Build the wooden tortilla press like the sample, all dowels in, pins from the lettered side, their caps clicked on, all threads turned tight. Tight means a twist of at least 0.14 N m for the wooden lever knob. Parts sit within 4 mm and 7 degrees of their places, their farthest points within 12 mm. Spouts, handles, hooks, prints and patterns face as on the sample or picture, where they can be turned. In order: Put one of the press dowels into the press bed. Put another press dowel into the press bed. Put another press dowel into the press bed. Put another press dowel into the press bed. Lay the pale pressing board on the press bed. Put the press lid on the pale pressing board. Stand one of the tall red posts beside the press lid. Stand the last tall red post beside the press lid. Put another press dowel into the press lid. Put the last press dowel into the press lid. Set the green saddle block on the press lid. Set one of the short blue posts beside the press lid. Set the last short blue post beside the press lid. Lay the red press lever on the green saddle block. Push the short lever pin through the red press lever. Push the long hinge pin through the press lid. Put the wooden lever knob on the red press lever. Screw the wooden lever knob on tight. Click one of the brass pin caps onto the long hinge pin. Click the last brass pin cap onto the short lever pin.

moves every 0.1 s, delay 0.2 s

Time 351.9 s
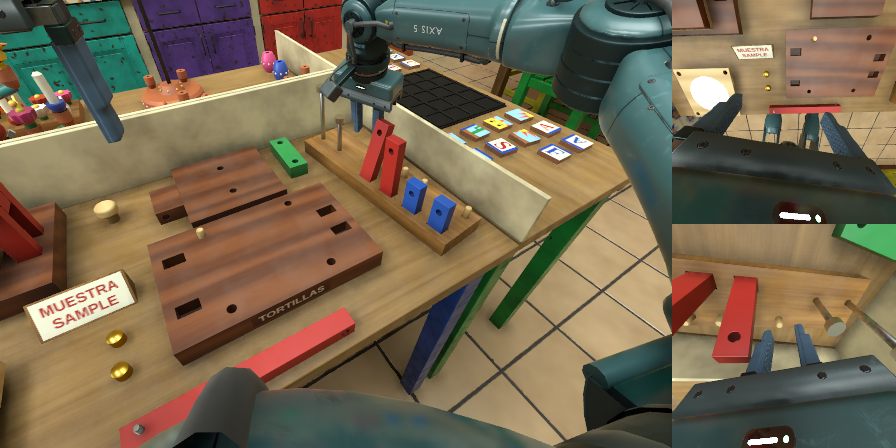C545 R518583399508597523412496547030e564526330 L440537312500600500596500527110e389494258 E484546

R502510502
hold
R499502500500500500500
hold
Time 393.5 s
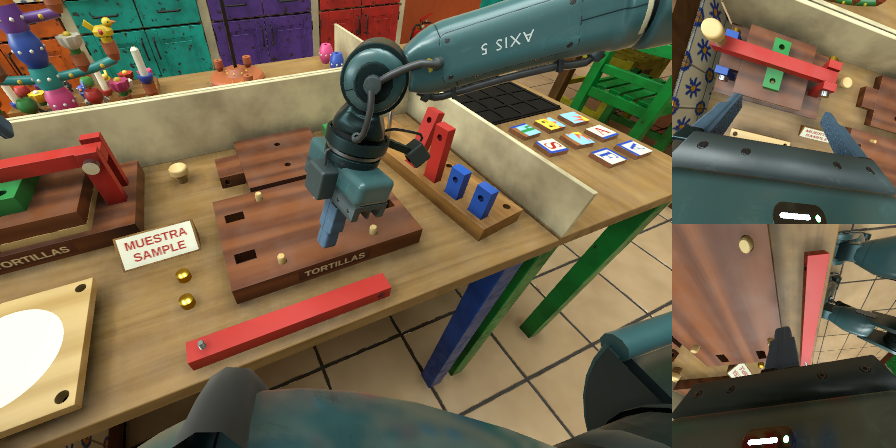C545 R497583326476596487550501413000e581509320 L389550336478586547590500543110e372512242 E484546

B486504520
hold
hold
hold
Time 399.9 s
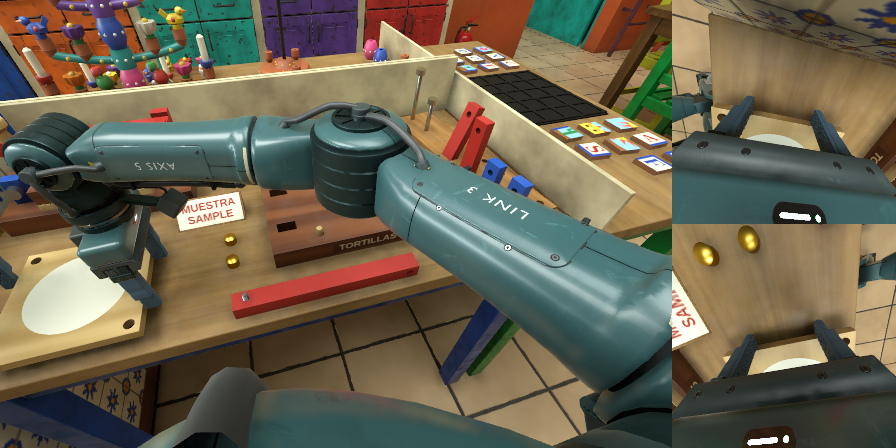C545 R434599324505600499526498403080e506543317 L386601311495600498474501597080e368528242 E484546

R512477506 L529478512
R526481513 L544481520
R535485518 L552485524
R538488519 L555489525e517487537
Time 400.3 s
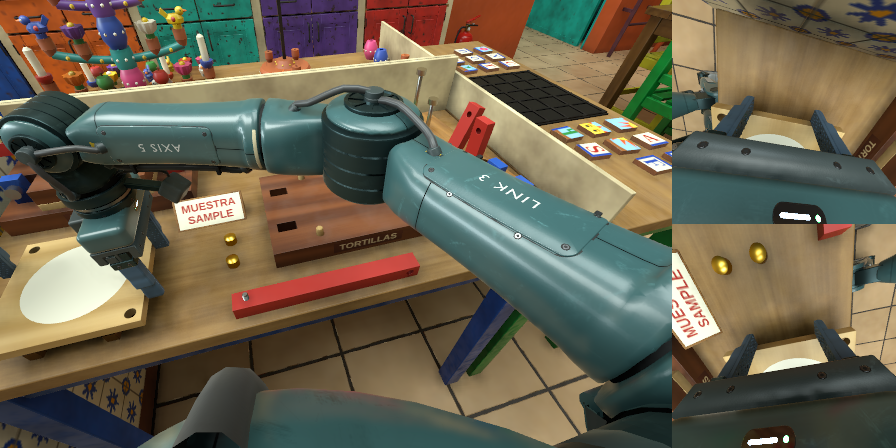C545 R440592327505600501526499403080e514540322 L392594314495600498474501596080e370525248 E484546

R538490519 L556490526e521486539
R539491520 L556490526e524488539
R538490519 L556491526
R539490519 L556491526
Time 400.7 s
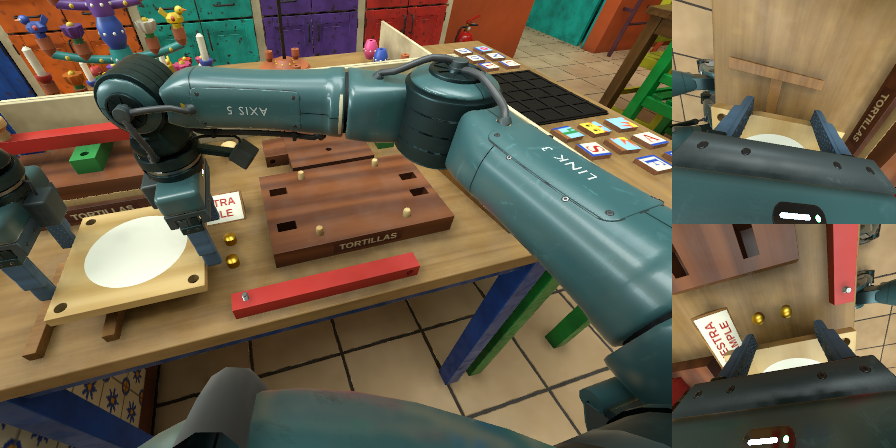C546 R460588337505600501526500403080e534538330 L412590324495600497474502596080e379519264 E484546

R539490520 L556490526
R539491520498500502500 L557490526
R539491520 L557491525
R539491520 L557492525e539495530
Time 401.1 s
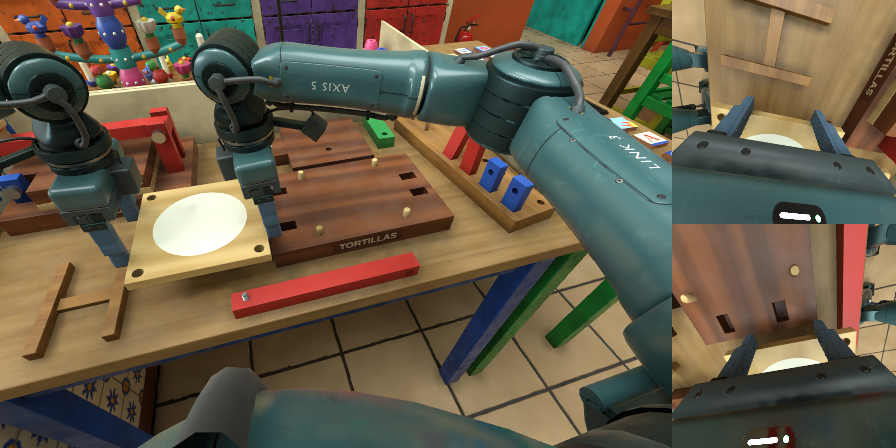C546 R480585347504600501526500403080e553537332 L432587334495600497474502596080e392517279 E484546

R538492520 L556492525
R539492520 L556492525
R539493521 L556494525
R540494522 L556495525502500497500
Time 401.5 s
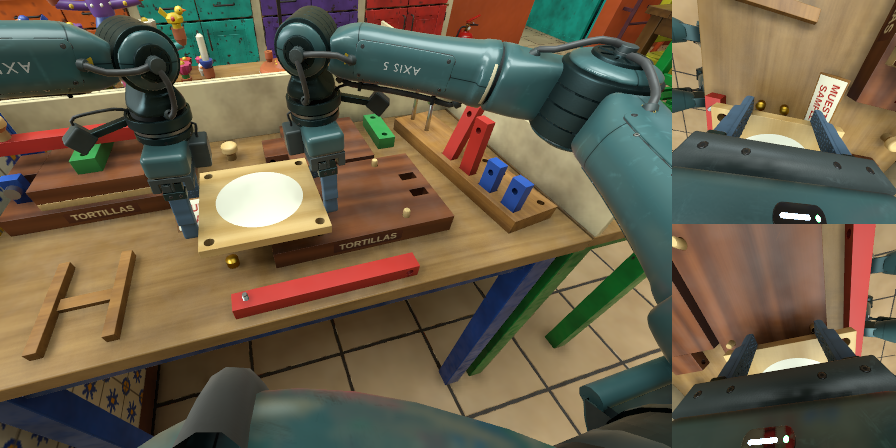C546 R501583357505600501526500403080e570536330 L453584344494600497474502596080e409517291 E484546

R541498522 L555498525
R540502521 L552503524
R533511517 L544512519
R524517512 L533517514
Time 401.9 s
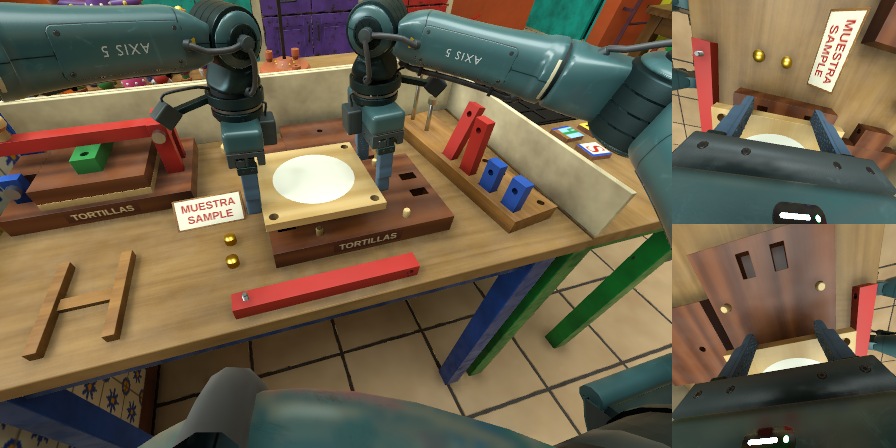C546 R521582367504600501526500403080e583537326 L473583354495600497474501596080e430521299 E484546

R511515506 L520515508
R501509501 L510509503501500499500
L506504501
R496500499
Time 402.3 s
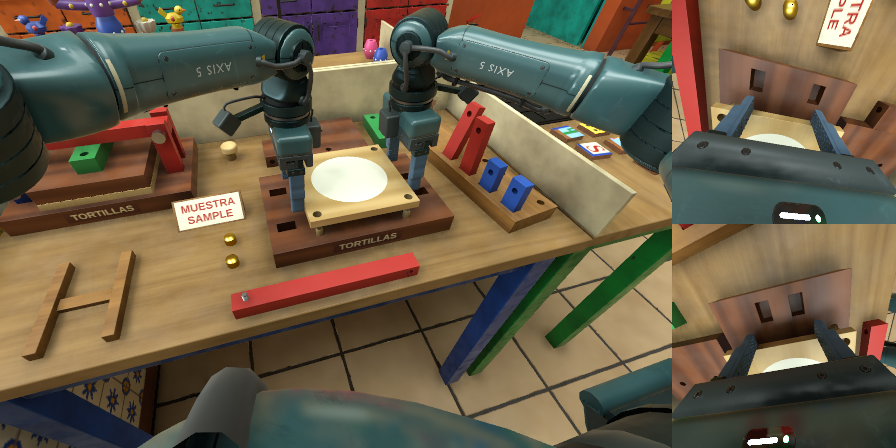C546 R531588372504600500526499403080e587540324 L483590359495600498474501596080e439527301 E484546

hold
hold
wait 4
R496501497501501502500 L505502500502500498500
R496504496502501501500 L505505499503500498500
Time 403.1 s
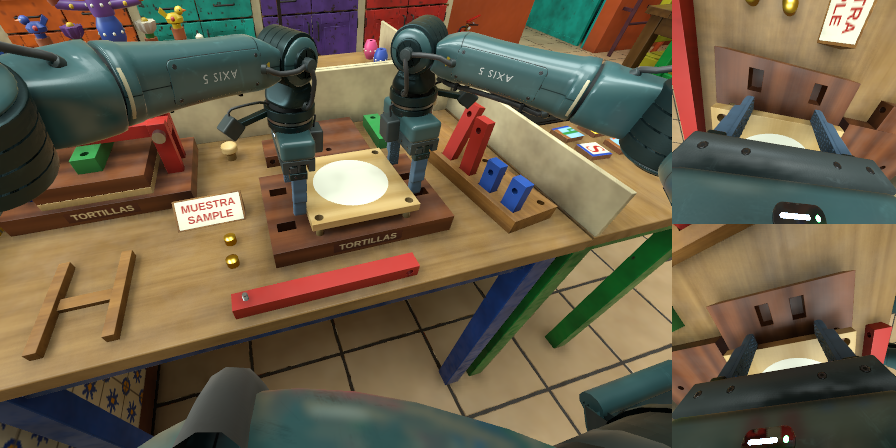C546 R531589372504600500526499403080e587540324 L484591359495600498474501597080e440527301 E484546

R496506497 L505508499
R496507498 L504508500
R496508498500500502500 L505508500
R496507499 L504507500
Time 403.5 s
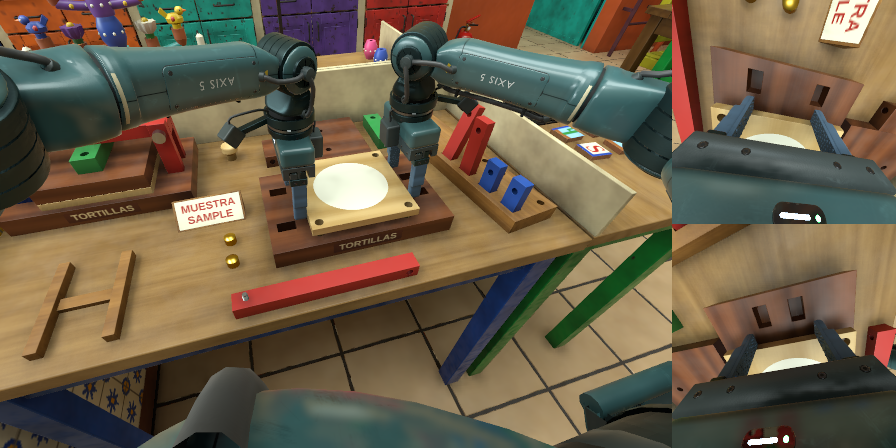C545 R532591372504600503525502403080e588541324 L484593359496600501475498597080e438528301 E484546

R499503499 L501502499
R502500500 L498499498
R505498501 L495498498
R505498502 L495499499
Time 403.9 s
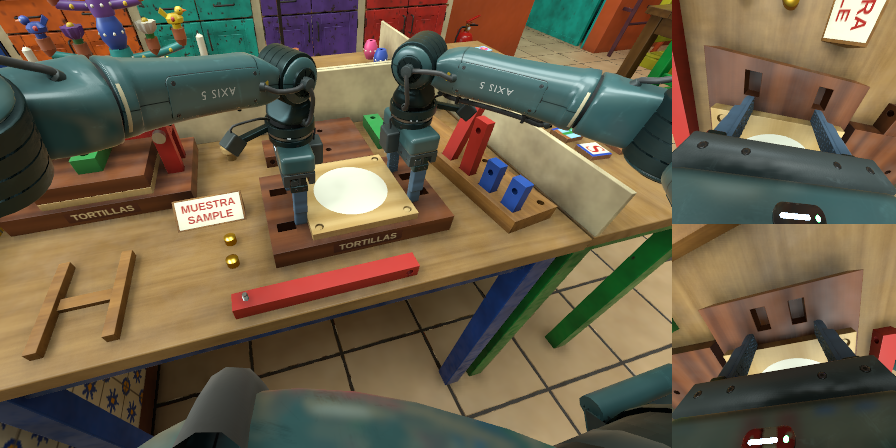C546 R532593371503600503525502403080e589542323 L484595358497600500474499597080e437528301 E484546

L497500500
R501500500
hold
hold
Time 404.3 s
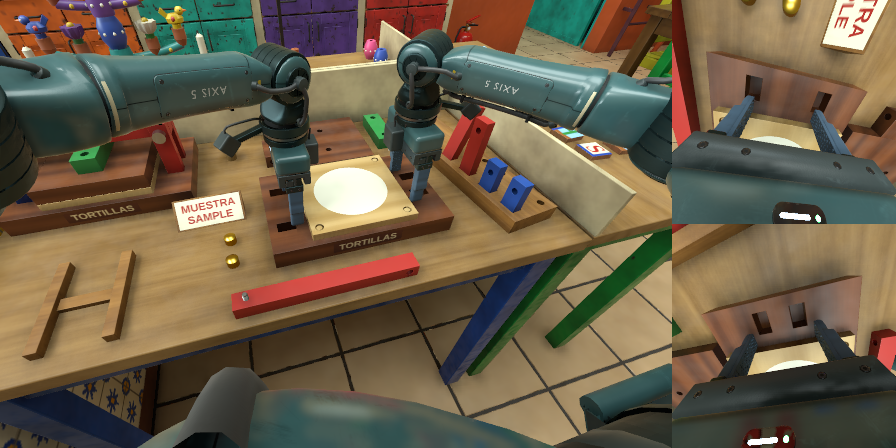C546 R533593372503600503525502403080e590542323 L482595358497600501474499597080e435528301 E484546

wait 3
R500491500 L500491500
R500481500 L500482500
R500469500 L500478500
R500462501 L500481500
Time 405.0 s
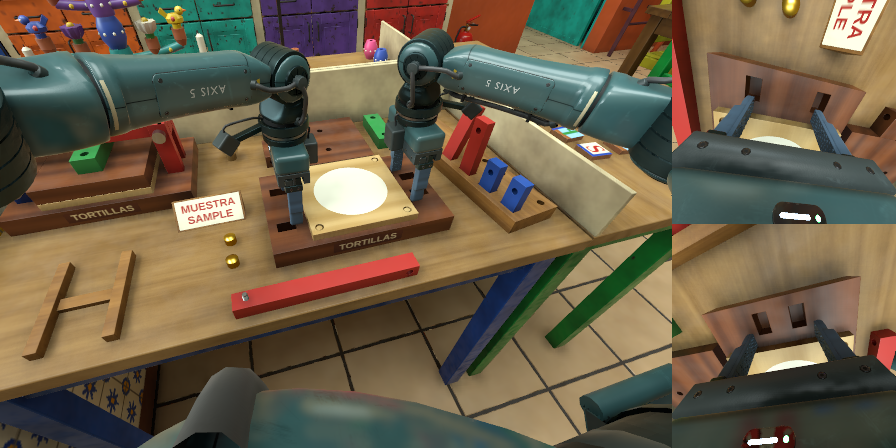C546 R533590372503600503525502403080e590540323 L482592358497600501474499597080e435526300 E484546

R499455501 L500486500
R499452500 L500492500
R500459500
R501471500e494482501
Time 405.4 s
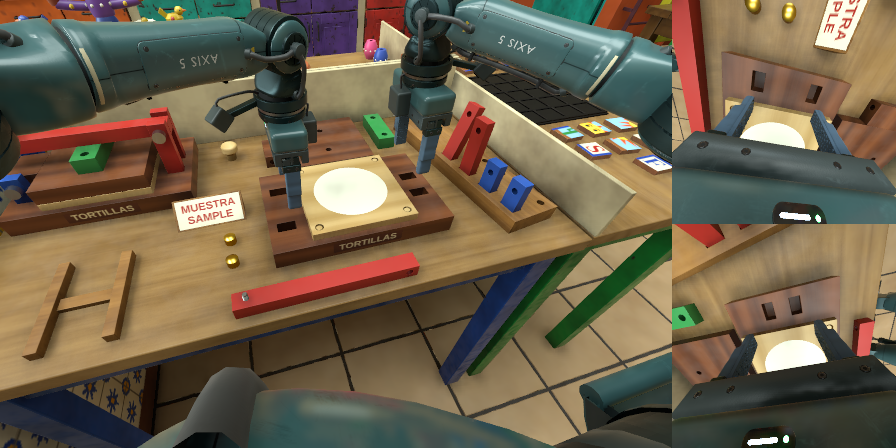C545 R533573372502600503525502403080e588533324 L482585358497600501474499597080e435523300 E484546

R500483500e497484499 Le501497499
R500491500e499489499
R500497500
hold
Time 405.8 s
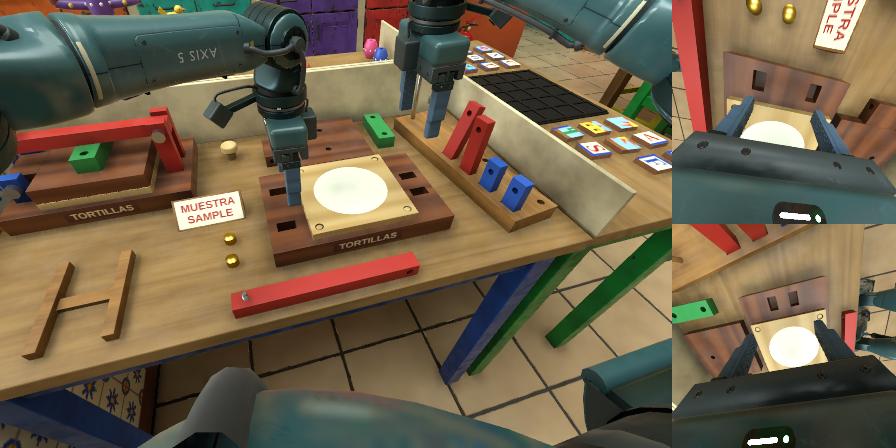C546 R533561372503600503525502403080e587527323 L482585358497600501474499596080e436522300 E484546

hold
hold
B501499500
B504496500
B509491500
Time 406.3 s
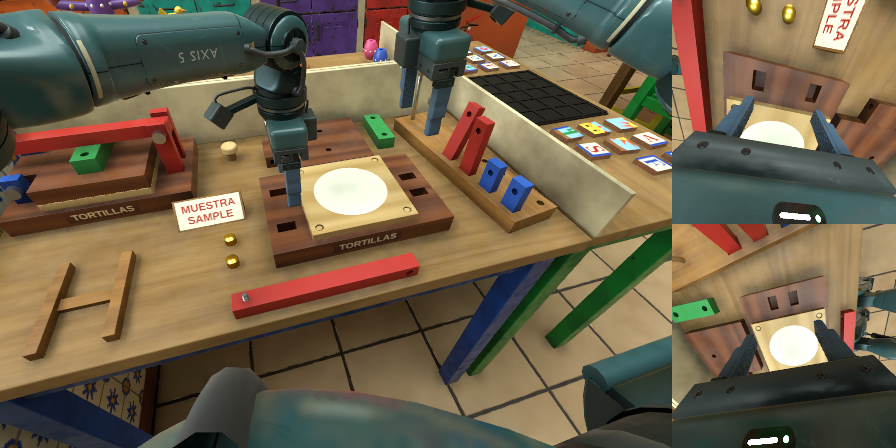C545 R533561372503600503525502403080e587527324 L482585358497600501474499597080e436522300 E484546

B516485499
B523478499
B528473500
B531469500
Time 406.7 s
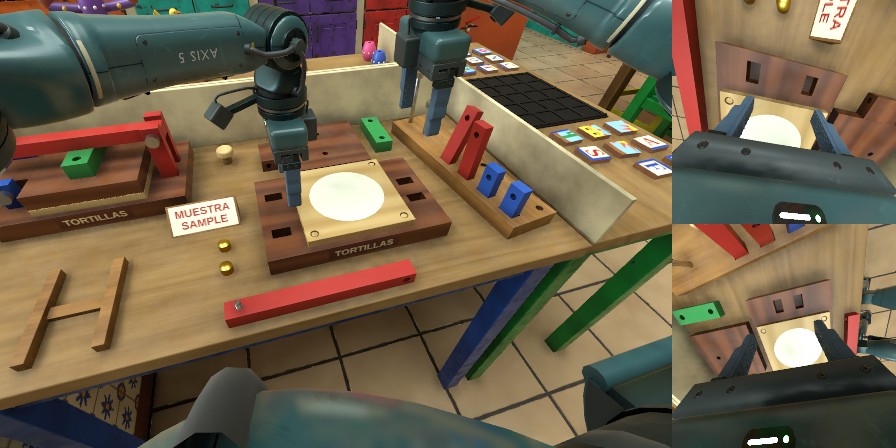C545 R533561372503600503525502403080e588527325 L482585358497600501474498597080e437522302 E484546

L500500500 B533467499
B534467499
B535467499
B533468500
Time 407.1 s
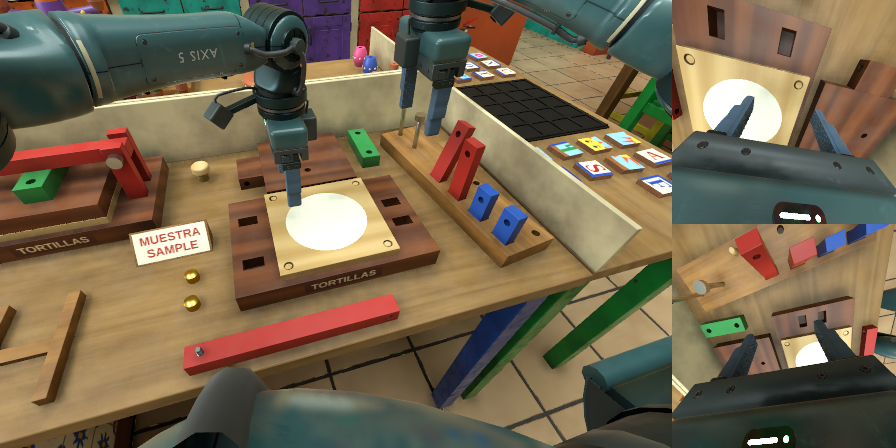C545 R533561372503600503525502403080e588527326 L482585358497600501474499597080e437522302 E484546

B529471500
B525476499
B520481499
B514487500
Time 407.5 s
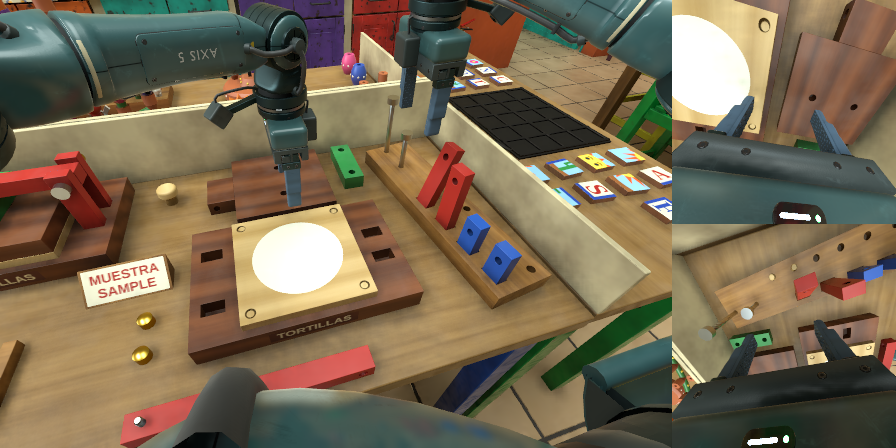C546 R533561372503600502525502403080e587527325 L482585358497600500474499597080e437522301 E484546

B507493500
hold
hold
hold
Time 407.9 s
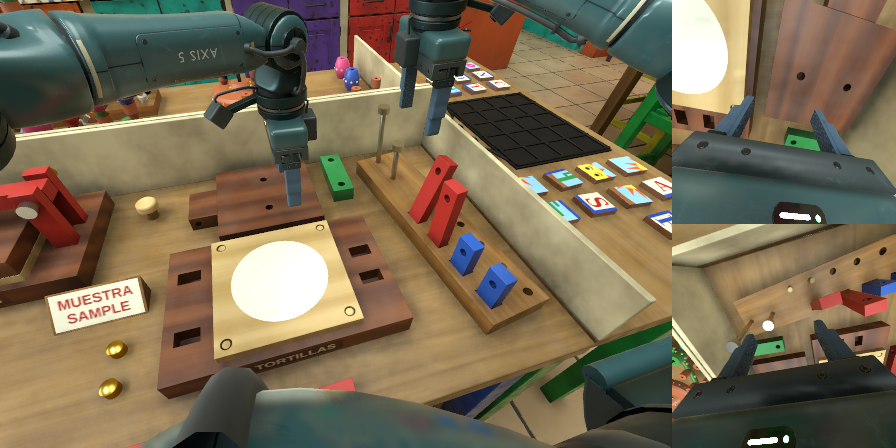C546 R533561372503600502525502403080e587527323 L482585358497600500474499597080e436522300 E484546

hold
hold
R504494493507499501500 L489501502500500500508
R510487486515498502500 L475501504500501499500
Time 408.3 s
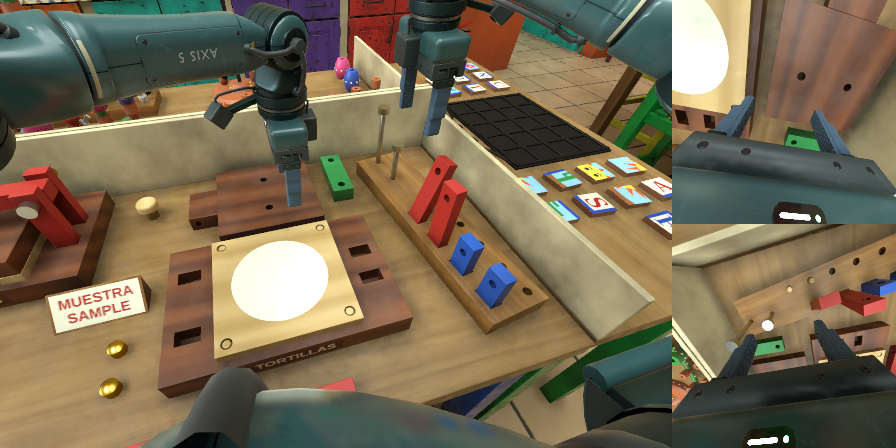C545 R533561372503600503525502403080e587527323 L482585358497600501474499597080e436522300 E484546

R516481478523497503500 L459502506
R518478474527497504500 L448505507500500499500
R516480476524497504500 L442507507500499498500
R512484481518497503500 L443509507
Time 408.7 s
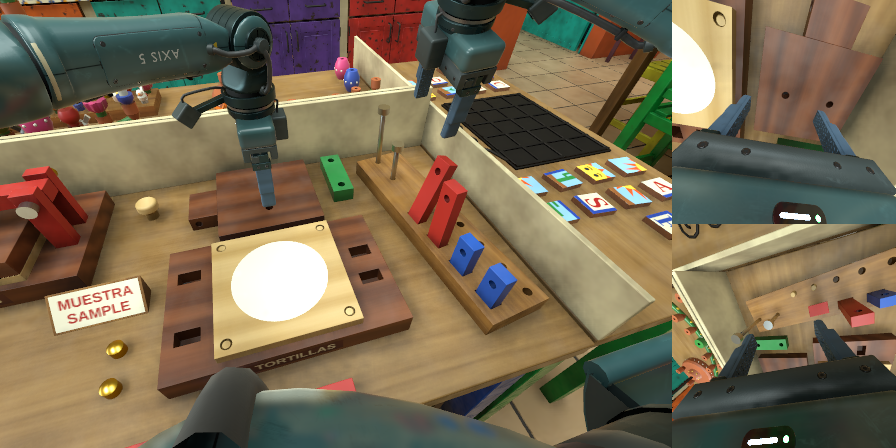C545 R540553363499594535528534410080e603527312 L466586361498600500474499597088e425523298 E484546

R507491489510498501500 L455514506
R504495495505499500500 L470517504499500500500
R502499498502500500500 L485514502
L495509500
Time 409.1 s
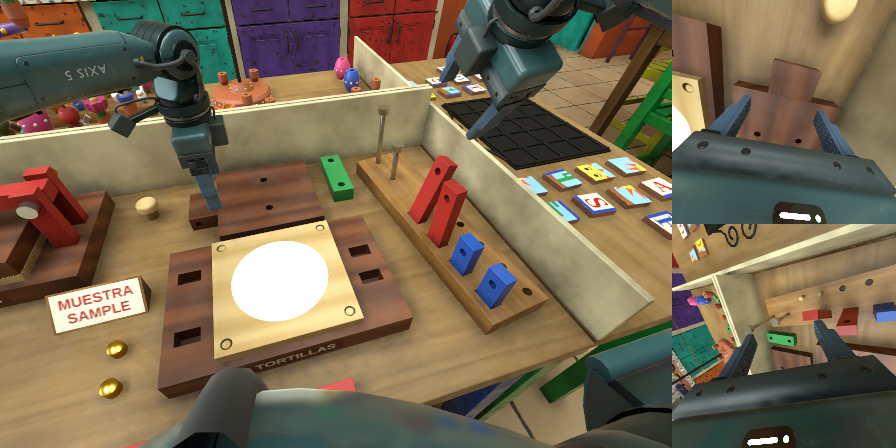C545 R543549357495585552530551419080e612529304 L446592363500600500474500597088e414527296 E484546

R500500500 L500504500
hold
hold
hold
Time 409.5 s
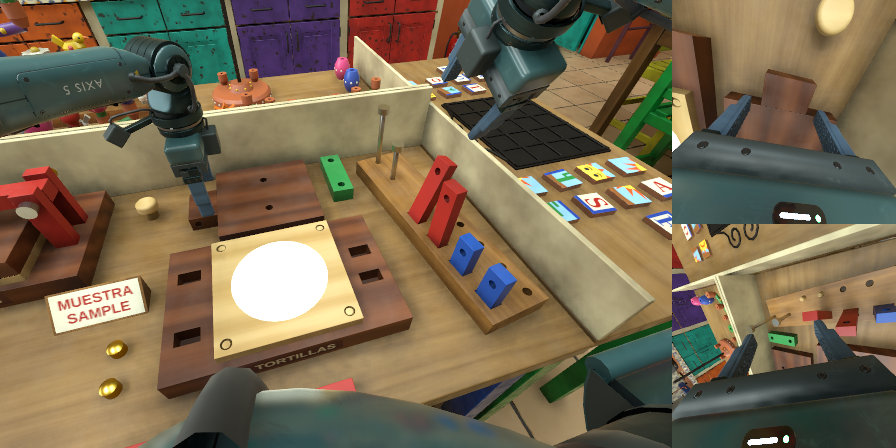C545 R543548357495585553529551419080e612529304 L445594364500600500474500597088e414529296 E484546

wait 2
L500500499
hold
R499500499
hold
R500500500
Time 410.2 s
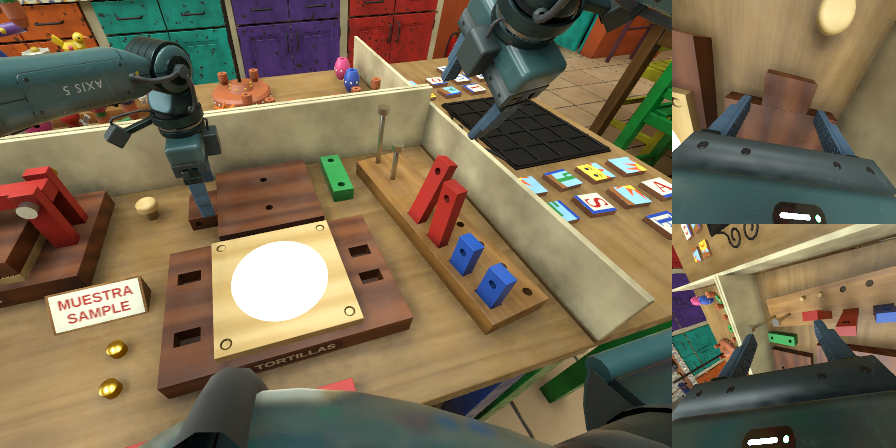C545 R543548357495585552529551419080e612529304 L445594363500600500474500597088e413528296 E484546

hold
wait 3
L498509501
L497519502
L498524501
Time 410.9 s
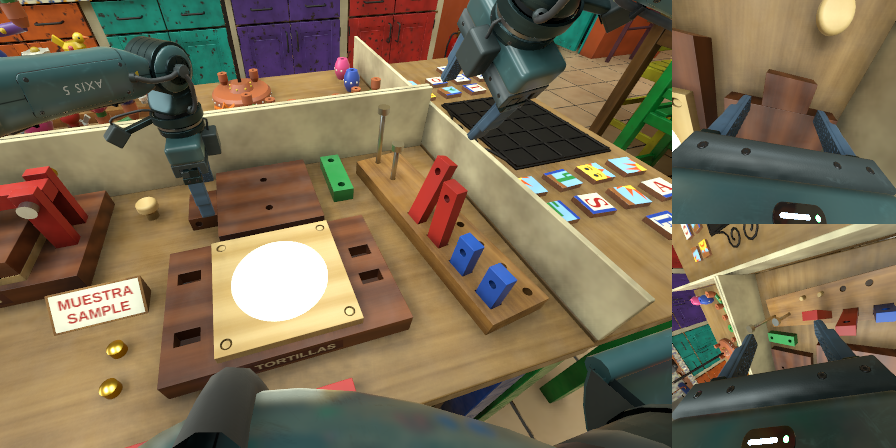C545 R543548357495585553529551419080e612529304 L444596364500600500474500597088e413529296 E484546

L499522501
L502514501
L504507501
hold
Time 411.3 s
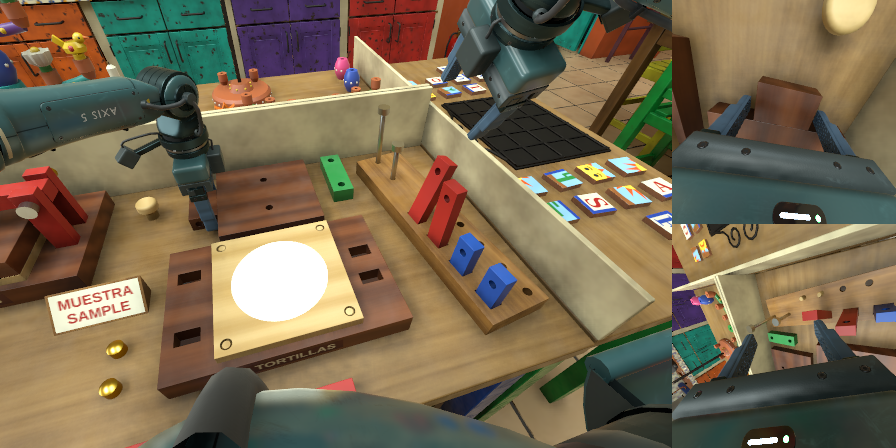C546 R543548357495585552529551419080e612529304 L444605364500600500474500597088e414534297 E484546

hold
L501500500500500500460
L501500500500500500460
L501500500501500500460
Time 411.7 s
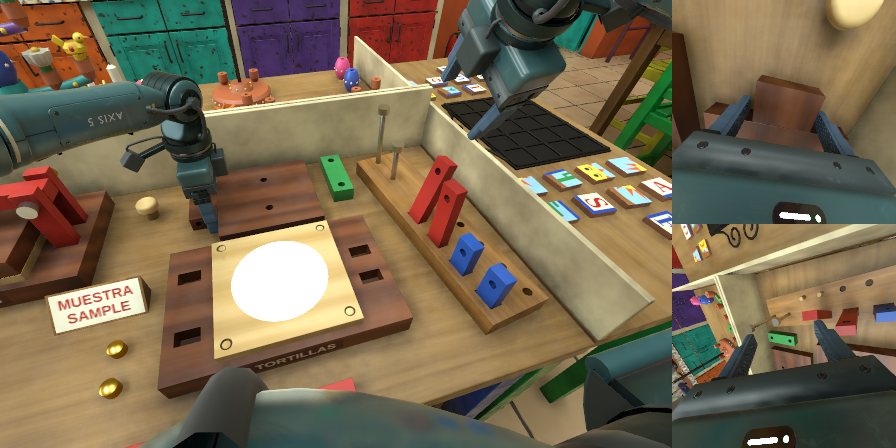C545 R543548357495585552529551419080e612529304 L445605364500600499474501597085e415534297 E484546

L501500501501499500460
L501500500500500500490
L500500500500500500490
L500500500500500500490
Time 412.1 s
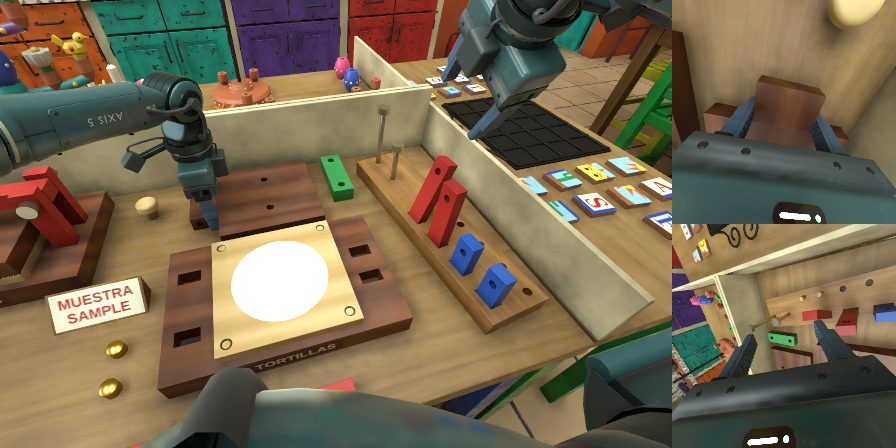C545 R543548357495585552529551419080e612529304 L445605364500600500474500597071e414534297 E484546

hold
L500499500
L500493500
L500487500
L501485501
L501488501
L501490500501500497500
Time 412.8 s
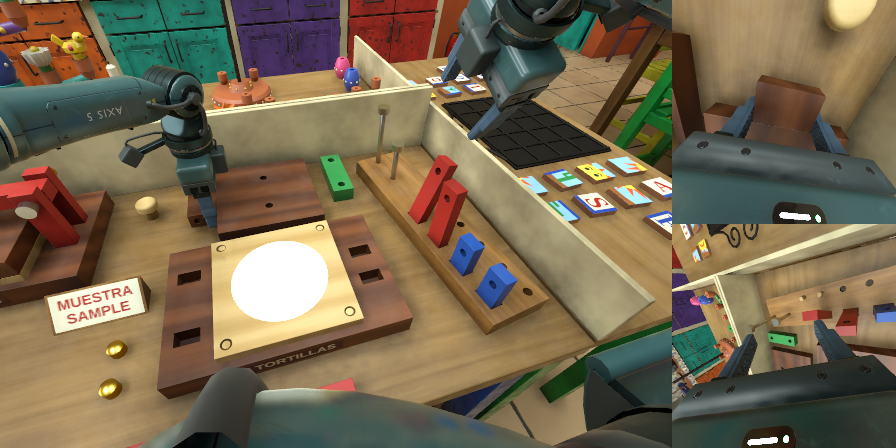C546 R543548357495585552529551419080e612529304 L445602364498600499474500597071e415533297 E484546

hold
L501496501501500497500
hold
L500498500501500497500
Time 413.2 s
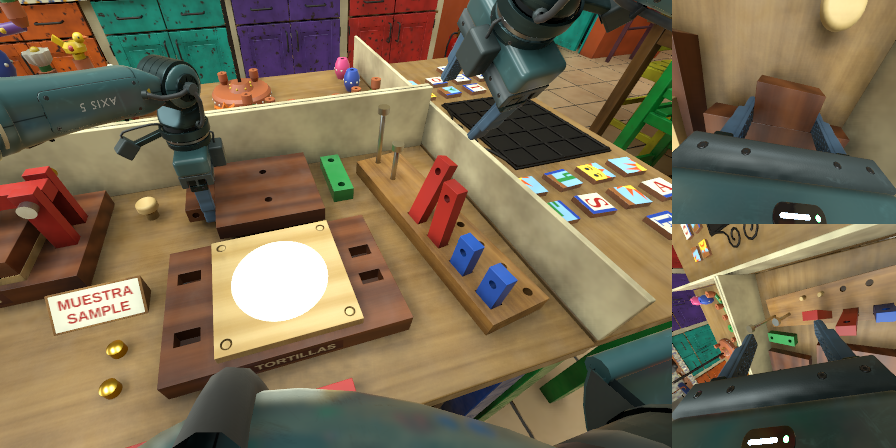C546 R543548357495585552529551419080e612529304 L445600364499600500474500597071e415532296 E484546

hold
hold
hold
hold
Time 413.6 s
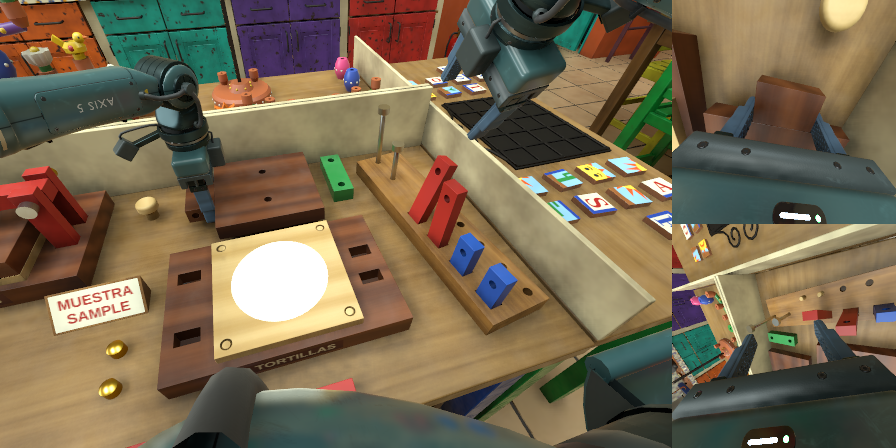C546 R543549357495585552529551419080e612529304 L445600364500600500474500597071e414532296 E484546

hold
L501486500
L502474499
L502465497e498480497
L503464491e494477494
L507470475
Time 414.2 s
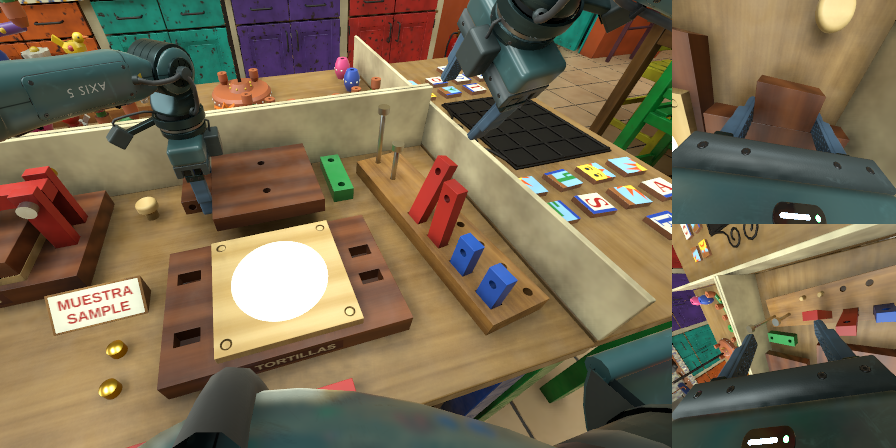C546 R543548357495585552529551419080e612529304 L445591363500600500474500597071e414526295 E484546

L511479459
L514485449
L516487445
L516490443
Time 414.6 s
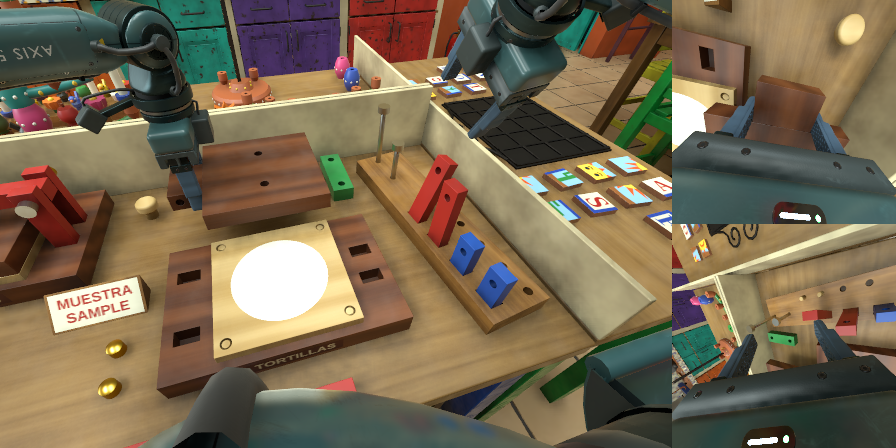C546 R543548357495585552529551419080e612529304 L449582347500600500474499597071e404517288 E484546

L516494442
L515501445e486489483
L514507450e490493487
L510514465
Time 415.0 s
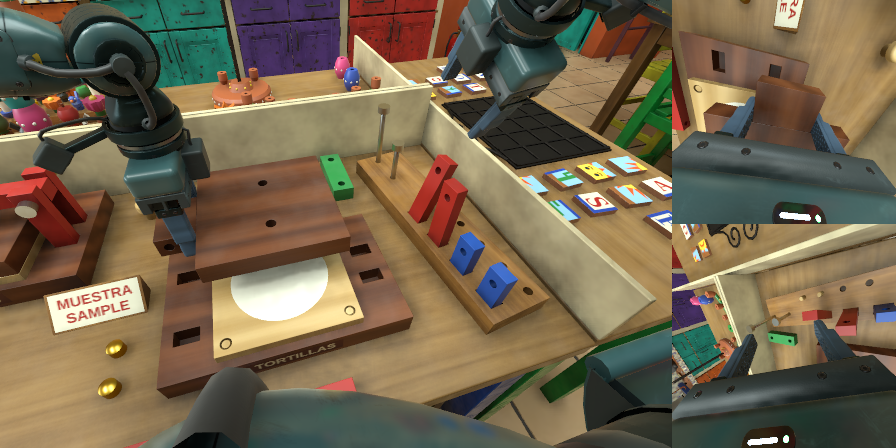C546 R543548357495585552529551419080e612529304 L455580322500600500474500597071e395511279 E484546

L506518481
L503515493
L502508498
L502502500
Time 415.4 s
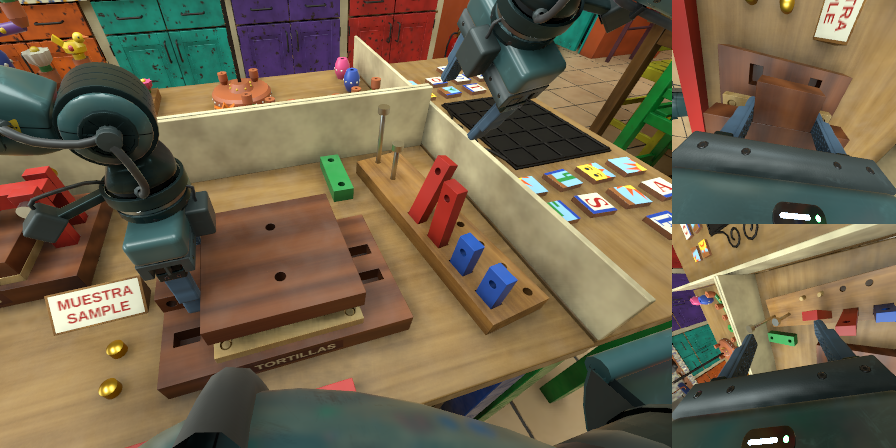C546 R543548357495585552529551419080e612529304 L457588312500600499474501597071e393512278 E484546

L501499500
hold
hold
hold
hold
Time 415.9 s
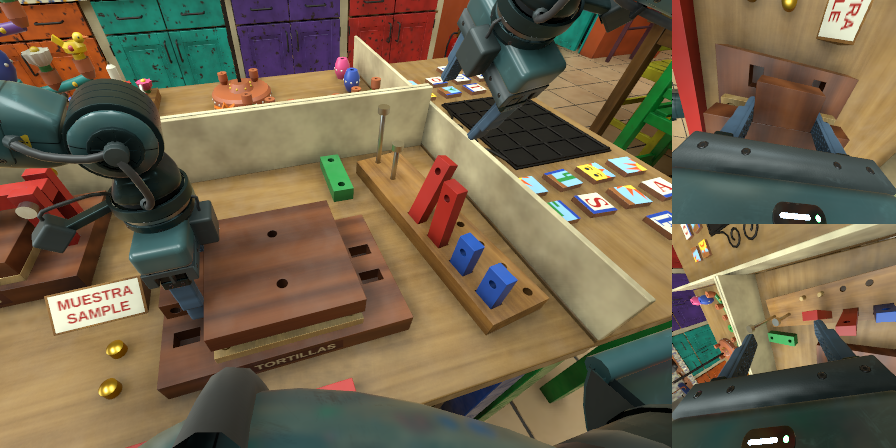C546 R543548357495585552529551419080e612529304 L457589312500600499474501597071e393513278 E484546

hold
L501502500
L501507499
L500508499
L500505500501500497500
L501501500
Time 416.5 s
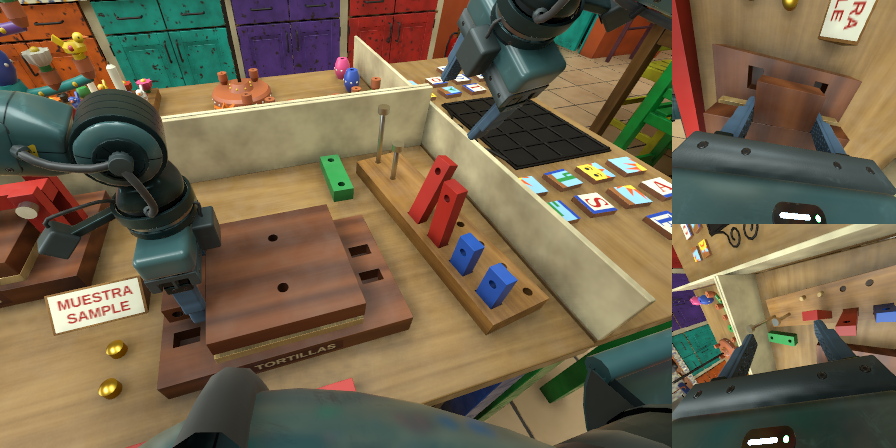C546 R543548357495585552529551419080e612529304 L457592311500600499474501597071e393514279 E484546

L501499500
hold
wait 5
L500501500500500500515
hold
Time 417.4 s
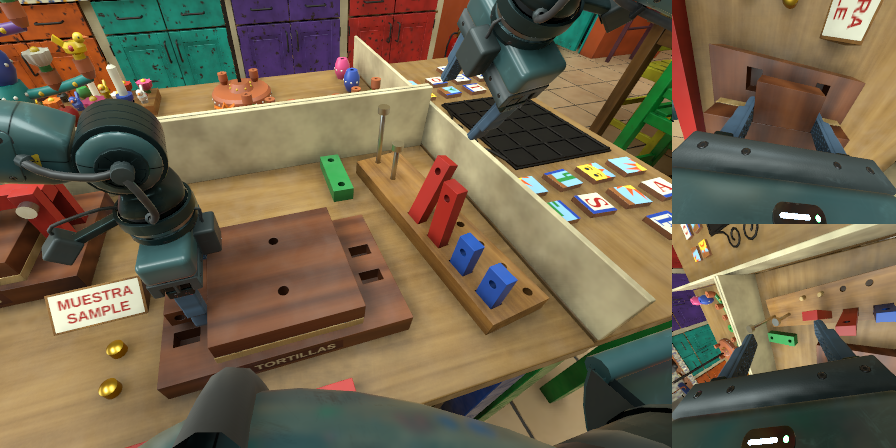C546 R543548357495585552529551419080e612529304 L457592312501600500474501597071e393515279 E484546

hold
hold
hold
hold
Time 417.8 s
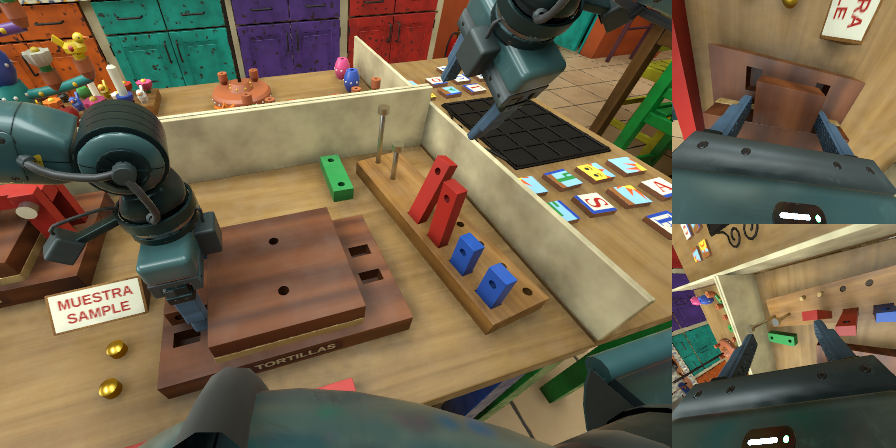C545 R543548357495585552529551419080e612529304 L458593312501600500474501597086e393515279 E484546

R500503500497499501468 L500494500
R499507499491498502500 L500484500
R499513498484497504500 L497474502502500501500
R498519498477495506500 L491467506506500501500
R498522497473494508500 L481462512512499501500e487482475
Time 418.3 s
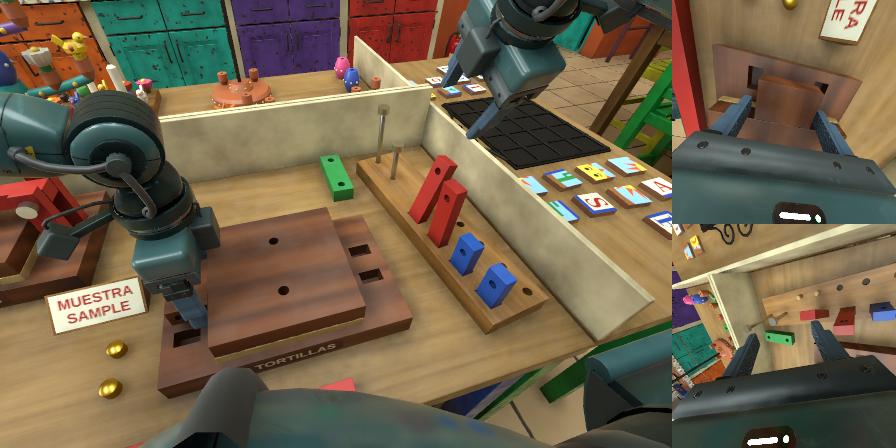C545 R543551357492589544530544415063e611530305 L457588312501600500474500597086e392512277 E484546

R498521497471494508500 L471457519518498501500e482482466
R498519497475495508500 L466453523522498502500
R498517498482496506500 L464452524523498502500
R499514498489497503500 L468457521520498502500
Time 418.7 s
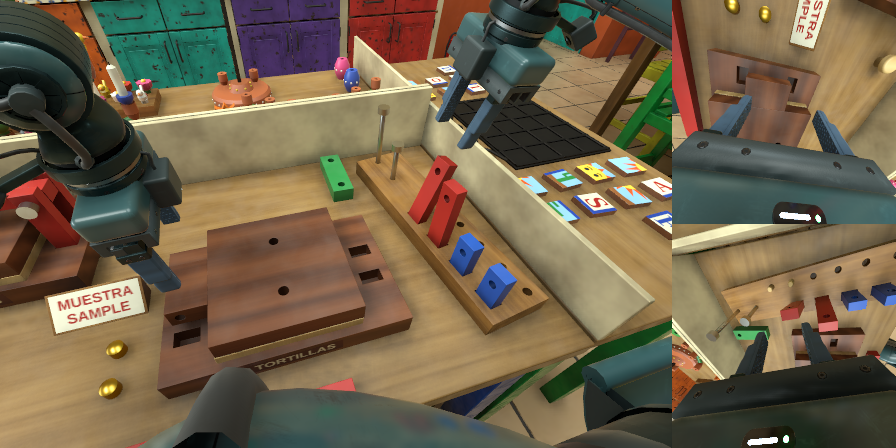C545 R542560356478598504535511407048e608533309 L448570319499598522472479594086e384506263 E484546

R500509499 L474466516516499502500
R500505500499500500500 L482476512511499501500
R500502500 L490487506506499500500
L496494503503499500500
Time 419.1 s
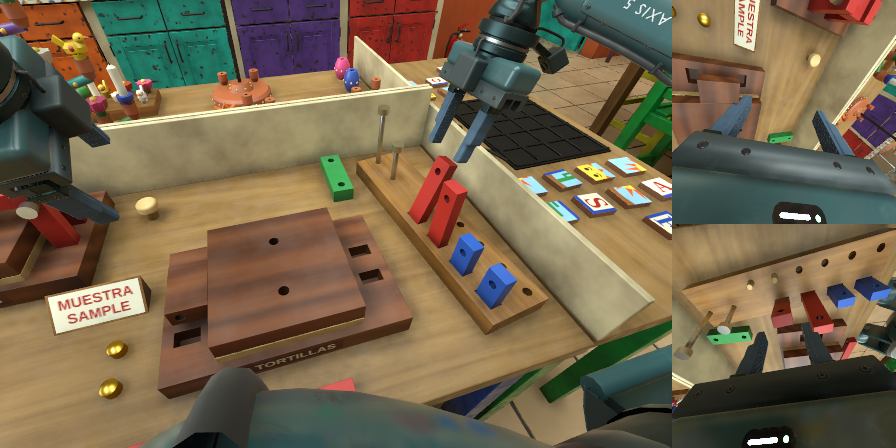C546 R542565355474596489538500407048e607534310 L436554327497589546471455585086e379506254 E484546

hold
hold
L500500500
hold
